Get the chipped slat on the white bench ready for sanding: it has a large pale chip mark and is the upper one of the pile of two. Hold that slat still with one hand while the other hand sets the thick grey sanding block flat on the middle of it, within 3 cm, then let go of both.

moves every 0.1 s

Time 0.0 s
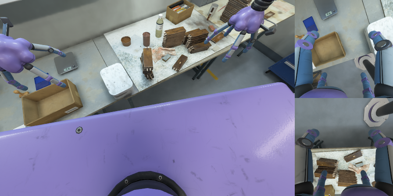C567 R614605382500600500405500532195t500390679i609500679m500609679r391500679 L379595329486596523560490579195t500610679i610500679m500390679r390500679 E489567

hold
E493490
E477465
E458436
E446418
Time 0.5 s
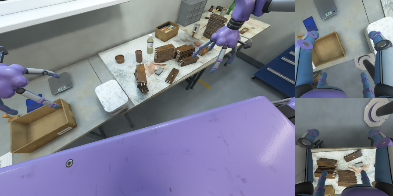C557 R598607391500600500402500521195t500390679i609500679m500609679r391500679 L370597312484596521551490585195t500610679i610500679m500390679r390500679 E483558

E448421
E463444
hold
hold
hold
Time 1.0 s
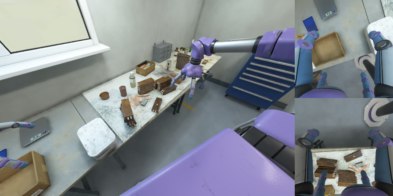C543 R572610402500600500400500505195t500390679i609500679m500609679r391500679 L360600287481596518536490593195t500610679i610500679m500390679r390500679 E474544

hold
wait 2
R496508506499501505500t500503500i497500500m500497500r503500500 L504502505503502498500t500496500i496500500m500504500r504500500
R492516514498502510500t500512500i488500500m500488500r512500500 L508505511506504497500t500488500i488500500m500512500r512500500
R486526521499503516500 L511507518508507495500t500488500i488500500m500512500r512500500
R481532525501503520500t500510500i489500500m500489500r511500500 L514508522510508495500t500490500i489500500m500511500r511500500
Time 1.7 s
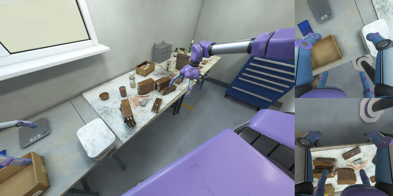C543 R568616407487599498401487508179t500400679i599500679m500599679r401500679 L363602292486596526541482589180t500600679i600500679m500400679r400500679 E474544

R478536525504503521500t500506500i489500500m500490500r510500500 L516508525511508495500t500494500i489500500m500511500r511500500
R475537523507502521500t500505500i489500500m500489500r511500500 L515508526512508495500t500495500i489500500m500511500r511500500
R477536519510503520500t500505500i489500500m500489500r511500500 L514506525512508495500t500495500i489500500m500511500r511500500
R480533513511504518500t500507500i489500500m500489500r511500500 L513505524511508496500t500494500i489500500m500511500r511500500
R481531508511504516500t500508500i489500500m500489500r511500500 L512505523511507496500t500492500i489500500m500511500r511500500
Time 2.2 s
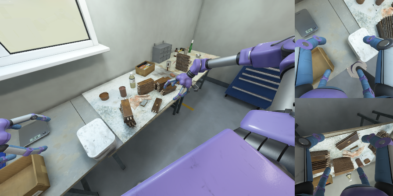C543 R555634418453588510413452508155t500410679i584500679m500584679r416500679 L371606305500589546551461576155t500590679i584500679m500416679r416500679 E474543

R483529506512505515500t500508500i489500500m500489500r511500500 L512505524510507496500t500492500i489500500m500511500r511500500
R485526504513507513500t500508500i490500500m500490500r510500500 L511505525510507497500t500491500i488500500m500512500r512500500
R485524501514508512500t500509500i496500500m500496500r504500500 L511505526510507498500t500491500i488500500m500512500r512500500
R487522499514510511500t500509500i496500500m500496500r504500500 L514506531512508497500t500491500i488500500m500512500r512500500
R489518497514513509500t500509500 L516508535513509496500t500491500i488500500m500512500r512500500
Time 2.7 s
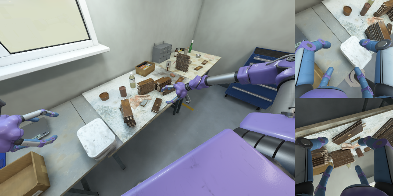C543 R547647420438570535426432505130t500423679i573500679m500573679r427500679 L377608318511579560557445561124t500577679i567500679m500433679r433500679 E474544

R491513496513514507500t500501500i491500499m500491499r509500499 L515508533513508497500t500491500i488500500m500512500r512500500
R493507498509511505500t500501500i499500500m500499500r501500500 L513507528511507498500t500489500i488500500m500512500r512500500
R496503499504505502500t500507499i491500499m500491499r509500499 L510506524509506498500t500488500i488500500m500512500r512500500
Rt500503499i504500500m500503500r497500500 L509506521508506498500t500488500i494500500m500506500r506500500
Rt500502500i503500500 L506504513505504499500t500487500i494500500m500506500r506500500
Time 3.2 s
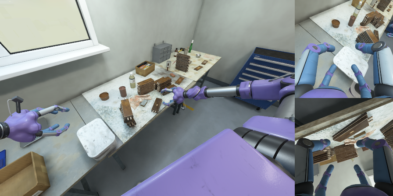C543 R544651420440560553432427506115t500431679i566500679m500566679r434500679 L383611333524565572561432541091t500560679i551500679m500449679r449500679 E474544

L502502505t500487500i496500500m500504500r504500500
Lt500497499i494500499m500506499r506500499
L500500500t500490497i482500495m500518495r518500495
Lt500496499i495500499m500505499r505500499
R500500500501501500500 Lt500488497i488500496m500512496r512500496
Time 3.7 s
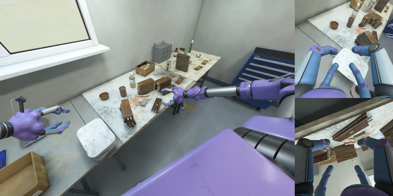C543 R544651420440560552432427506121t500429679i570500679m500570679r430500679 L384611334525564573562432539064t500546677i537500676m500463676r463500676 E474544

R499502499504503501500 L503501505502501500500t500501502i509500503m500491503r491500503
R498503498507506502500 L507503512505503499500i509500502m500491502r491500502
R498502497508509502500 L509504516507504499500t500505502
R498501497507512501500 L509505517507504499500
R499501495507513501500 L510505517507504498500
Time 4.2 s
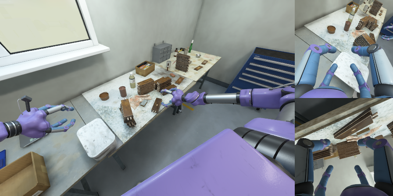C543 R544651419446553566434425507121t500429679i570500679m500570679r430500679 L388613340529557576563428530073t500547679i546500679m500454679r454500679 E474544

R500500495504515501500 L512504520508505498500
R499498495500518502500 L514504523510506499500
R497498496497520502500 L514506526511506498500
R495498496492520502500 L515506527511506498500
R494497497487519503500 L515506529512506498500
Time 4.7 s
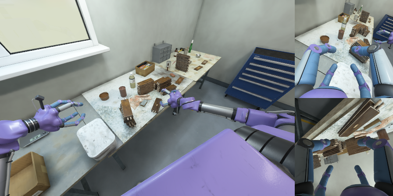C543 R544650418466551579441423524121t500429679i570500679m500570679r430500679 L394615351539544581562423512074t500547679i547500679m500453679r453500679 E474543

R494499500483517504500 L516506530512507498500
R495501501481515503500 L517506531513507497500
R493503502479512502500 L518507531513507497500
R492505503477509501500 L517508531513507498500
R491507505477506500500 L517508531513507498500
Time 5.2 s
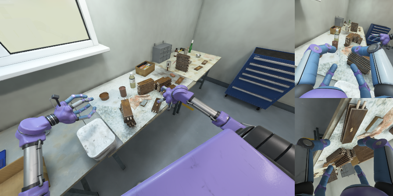C543 R541652417483578561456439566121t500429679i570500679m500570679r430500679 L405618370552521583559421483074t500547679i547500679m500453679r453500679 E474544

R490508507477504499500 L517509531513507497500
R488509510477502498500 L517510529512507498500
R486510512477501496500 L516511526511507498500
R483512514478501494500 L514511524510506498500
R481514515479501493500 L513511523510506498500
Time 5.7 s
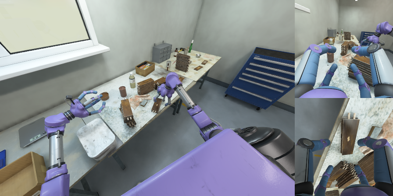C543 R534656421487595528457469585121t500429679i570500679m500570679r430500679 L413622383562502578552424460074t500547679i547500679m500453679r453500679 E474544

R482515514482501493500 L512510519508505499500
R484514511485501492500 L510508515506504499500
R489512506490502493500 L507505509505503499500
R493509504494502495500 L503504506
R498505501 L502502503501500500500
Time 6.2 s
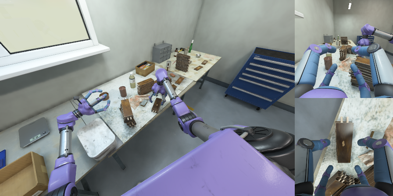C543 R526664425499600500456499590121t500429679i570500679m500570679r430500679 L419626392568490573547429447074t500547679i547500679m500453679r453500679 E474543

hold
L500500500
hold
hold
hold
R500506500
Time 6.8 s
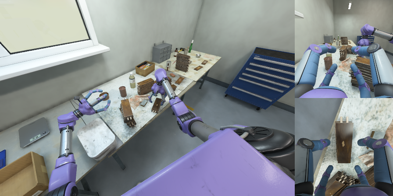C543 R526664425500600500456500590121t500429679i570500679m500570679r430500679 L419626392568490573547430447074t500547679i547500679m500453679r453500679 E474544

R500512500
R499519499
R499522499500501500500
R500521499
R500517500
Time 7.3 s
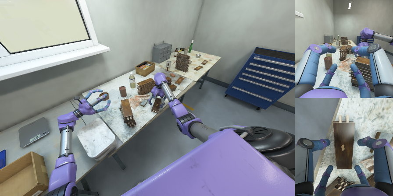C543 R525673425500600500457500590121t500429679i570500679m500570679r430500679 L419626392568490573547430447074t500547679i547500679m500453679r453500679 E474544

R500512500
R499508500
hold
hold
R500500500
hold
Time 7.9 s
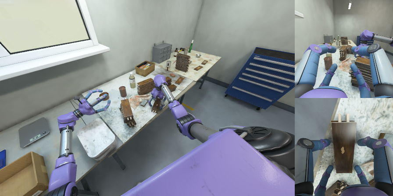C543 R525677425500600500457500590121t500429679i570500679m500570679r430500679 L419626392568490573547430447074t500547679i547500679m500453679r453500679 E474544

Rt500506500i494500500m500494500r506500500
Rt500512500i488500500m500488500r512500500
Rt500512500i488500500m500488500r512500500
Rt500512500i488500500m500488500r512500500
Rt500503500i497500500m500497500r503500500
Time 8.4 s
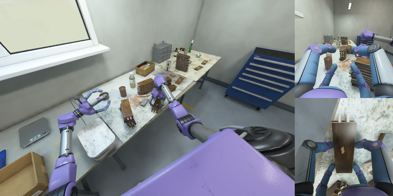C543 R525677425500600500457500590095t500443679i557500679m500558679r442500679 L419626392568490573547430447074t500547679i547500679m500453679r453500679 E474544

Rt500506499i492500499m500492499r508500499
Rt500505498i493500498m500493498r507500498
Rt500508498i489500498m500490498r511500498
Rt500509498i489499498m499490498r511501498
Rt500509498i488497497m498489498r511502498
Rt500509498i488496497m497489498r511503498
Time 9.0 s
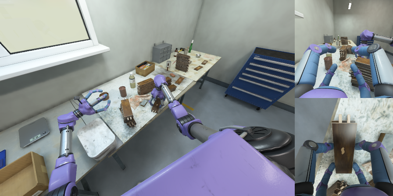C543 R525677425500600500457500590087t500446678i554502678m502553678r447498678 L419626392568490573547430447074t500547679i547500679m500453679r453500679 E474544

Rt500510497i487495496m497488497r512504497
Ri486495497m497487497r513504497
R500498500t500511497i484494496m496486496r514505496
R501489503t500512497i483494496m496484496r515505496
R501478506
R495465507
R486458506i483492495m495485496r515506496
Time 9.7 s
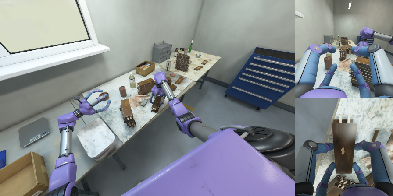C543 R525668427500600500457499590086t500447678i553502678m502553678r447498678 L419626392568490573547430447074t500547679i547500679m500453679r453500679 E474544

R475455504
R467457502
R462460500499501500500
R458464499499503500500i483491495m494485496r515507496
R456467497500505499500
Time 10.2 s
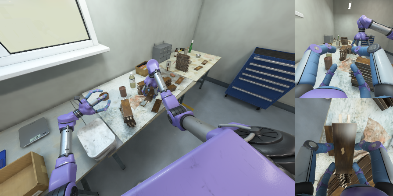C543 R507646428499600500459500591086t500447678i553502678m502553678r447498678 L419626392568490573547430447074t500547679i547500679m500453679r453500679 E474544

R454469496500506500500i483490495r515508496
R453471495500507500500
R452473495500508500500
R451475494500509500500t500511497i483489495m493485496r515508496
R450477493500509500500
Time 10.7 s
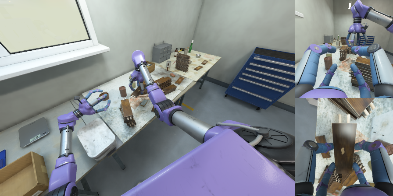C543 R482631425500600500472500596086t500447678i553502678m502553678r447498678 L419626392568490573547430447074t500547679i547500679m500453679r453500679 E474544

R449480492500509501500
R449482492500510501500
R451485492500510500500m492485496r515509496
R452488492500509500500
R458493492500507501500
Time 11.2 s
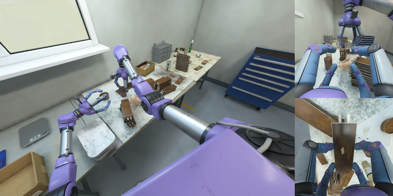C543 R455623421501600500490501600086t500447678i553502678m502553678r447498678 L419626392568490573547430447074t500547679i547500679m500453679r453500679 E474544

R466497493501506501500
R476500495501504501500m491485496r515510496
R484501496500503501500
R493500498
hold
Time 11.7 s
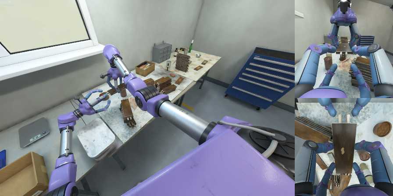C543 R444622418500600500498500600086t500447678i553502678m502553678r447499678 L419626392568490573547430447074t500547679i547500679m500453679r453500679 E474544

R500500500m490485496
hold
L501500501t500494500i494500500m500506500r506500500
Rm489485495r515511495 L503499504t500488500i488500500m500512500r512500500
L506499507500501500500t500488500
